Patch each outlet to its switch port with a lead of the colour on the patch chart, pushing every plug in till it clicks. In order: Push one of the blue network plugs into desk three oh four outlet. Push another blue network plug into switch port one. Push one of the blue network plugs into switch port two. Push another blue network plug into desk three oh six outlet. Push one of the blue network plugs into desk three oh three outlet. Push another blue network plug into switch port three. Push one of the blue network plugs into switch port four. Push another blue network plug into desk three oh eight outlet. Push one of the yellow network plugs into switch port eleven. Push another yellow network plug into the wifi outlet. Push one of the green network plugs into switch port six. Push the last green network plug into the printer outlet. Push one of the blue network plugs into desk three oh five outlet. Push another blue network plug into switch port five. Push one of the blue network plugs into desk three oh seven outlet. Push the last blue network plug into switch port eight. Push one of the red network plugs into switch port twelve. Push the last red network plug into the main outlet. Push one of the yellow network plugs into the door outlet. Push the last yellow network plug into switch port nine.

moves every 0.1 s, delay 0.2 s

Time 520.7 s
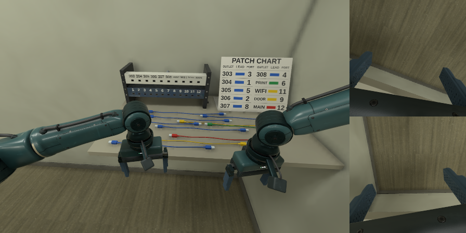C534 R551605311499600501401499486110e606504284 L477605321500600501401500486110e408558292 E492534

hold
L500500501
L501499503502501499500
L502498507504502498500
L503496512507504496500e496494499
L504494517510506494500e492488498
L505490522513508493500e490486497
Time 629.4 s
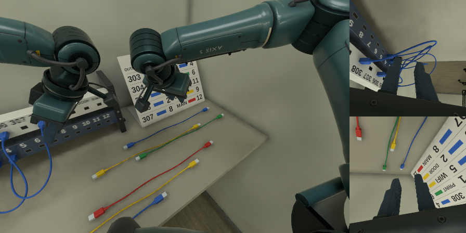C539 R502563348527580554410500544023e563508317 L428563308445583489518499402023e406497266 E483539

hold
hold
hold
hold
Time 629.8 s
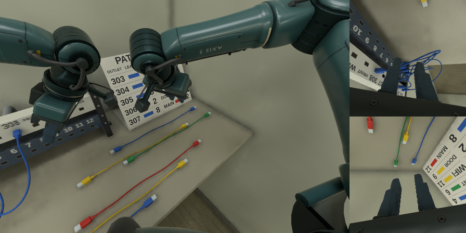C539 R502563348527580554410500544023e561508318 L428563308445583489518499402023e405497265 E483539

hold
R501507503500502500500 L501505500500497500500
R503516508501505500500 L501512499500494500500
R505530515501510499500 L502523499500490500500
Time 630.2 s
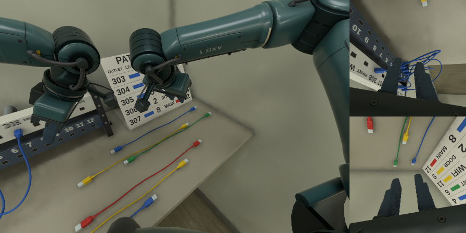C539 R502563348527580554410500544023e561508318 L428564308445583489518499402023e405498265 E483539

R507541520501513499500 L504532499501486499500
R508548523501515499500 L505537499501483499500
R509549524502516499500 L505538499501482499500
R509548523502516499500 L505539499501482499500
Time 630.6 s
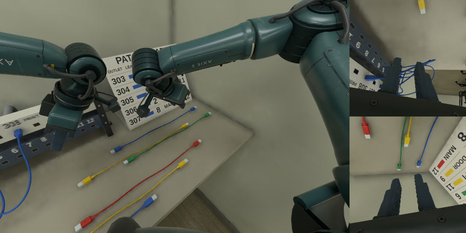C539 R504577355536579551418500557023e556517322 L429574307448583481534500406023e406504271 E483539

R508545522502515500500 L505539498501482499500e504521514
R506535517501511500500 L505538498501482499500e503520512
R504522511501507500500 L504534498501483499500
R501510505 L503526499501488499500
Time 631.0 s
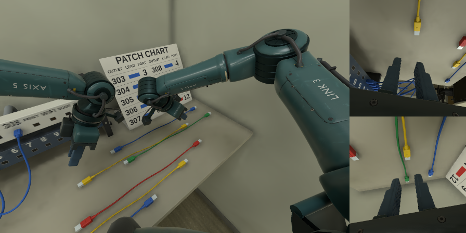C539 R508597364548577543433500575023e550528325 L431590307456584469557500418023e408513277 E483539

R500503501500501500500 L502518499501492500500
hold
L501503500500499500500
R500500500
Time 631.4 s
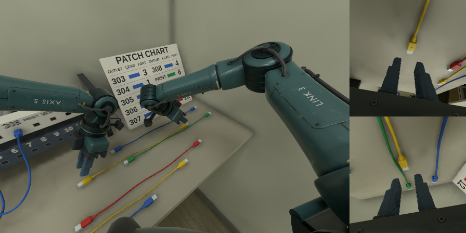C539 R509601366550577541437500577023e548530326 L432600306462585463570500429023e408518279 E483539

hold
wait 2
L500499500
L499499500
hold
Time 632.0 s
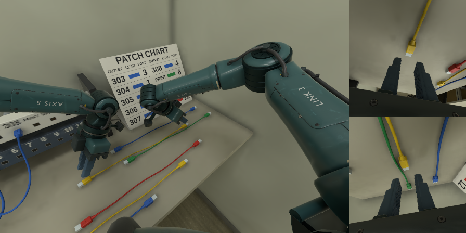C539 R509601366550577541437500577023e548530326 L432600307462585463570500429023e408518279 E483539

hold
hold
R497504498500500500490 L500505499
R494510496 L500510498
R490517495500501500500 L499517497
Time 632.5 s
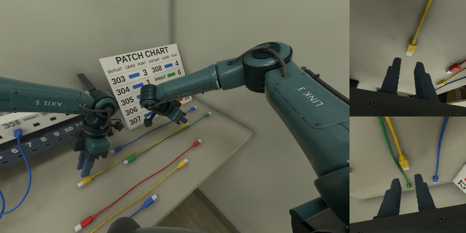C539 R509601366550577541437500577023e548531326 L432600307462585463570500429023e408518279 E483539

R489520495 L498520497500501499500
R492519495 L499519497
R496514498 L499515498e497512502
R499509499 L500509500e496511501
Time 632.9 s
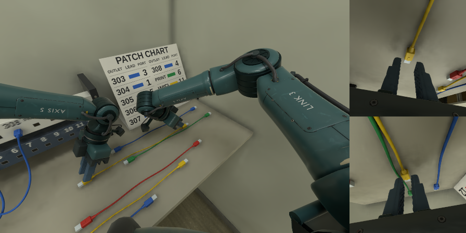C539 R505608364550577540437500578013e543535326 L432607305462585463570500428023e407522280 E483539

R500505500 L500505501e496509500
Le498505500
R500504500499500501509
hold
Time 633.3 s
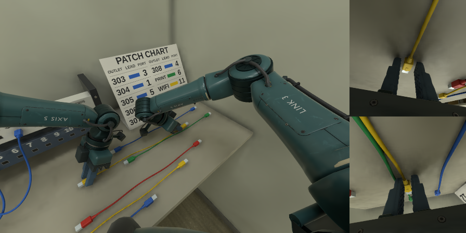C539 R504610364550576540438500578013e542537326 L432611306462585463569500428023e406526281 E483539

hold
hold
R502503499
R503503499
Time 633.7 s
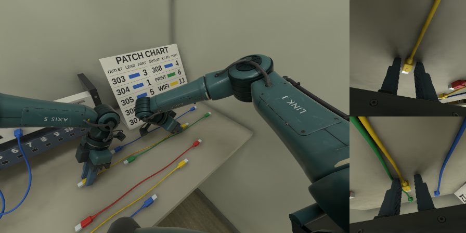C539 R504610364550577540437500578021e543537326 L432611305462585463570500428023e406526281 E483539

R506503500
R510503503500500500500
R514503506
R513502507
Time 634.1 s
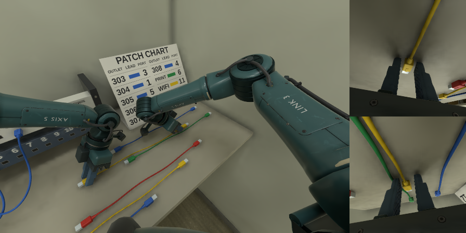C539 R506611365550577540437500578022e544536326 L432611305462585463569500428023e406526281 E483539

R512502508
R509502507
hold
R503502503500500500485 L501500500500500500484
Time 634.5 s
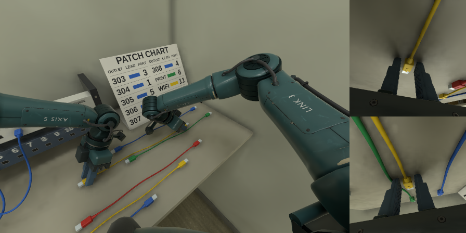C539 R510611367550577540437500578022e548536327 L432611305462585463570500428023e406526281 E483539

hold
hold
hold
hold
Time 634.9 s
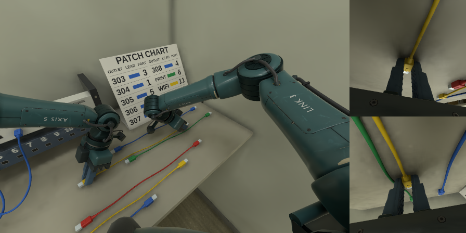C539 R510611367550577540438500578013e548536327 L432611305462585463570500428013e406526281 E483539

hold
R501499501 L500498501
R500495501 L500494501
R497488499500498500500 L498487500500502500500
R491482495500495500500 L496480499500505500500
R483482491500490500500 L492477499500510500500
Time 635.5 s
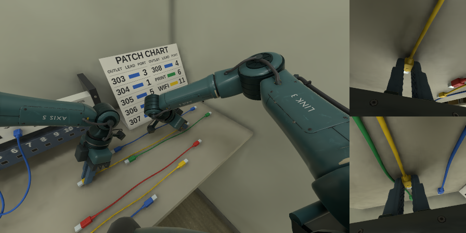C539 R510609367549577540437500577013e548535326 L432608305462585464569500427013e405524280 E483539

R475485487500485500500 L489477498500515501500
R469488484500482500500 L487478498500518500500
R466489482500481500500 L486479498500520500500
R466490482500481500500 L485480498500520500500
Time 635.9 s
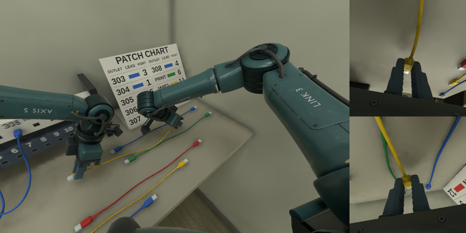C539 R501602362541577549423500564013e546530326 L428599305455585472553500415013e402518275 E483539

R466490482500481500500 L485480498499520501500
R466490482499481500500 L485479498499520500500
R467490482499480500500 L485479498500520500500
R466489483500480501500e488488495 L485480498500520500500
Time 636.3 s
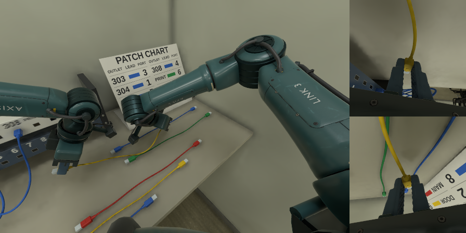C539 R487598355526577558409500540013e541526324 L421590304449585486527500404013e397511268 E483539

R467490483500481501500e488489495 L485480498500520500500
R467491482500481500500e489493496 L485481498500520500500
R466491482500480500500 L485482498500520500500
R466492482500480500500 L485484497500520500500e484493471
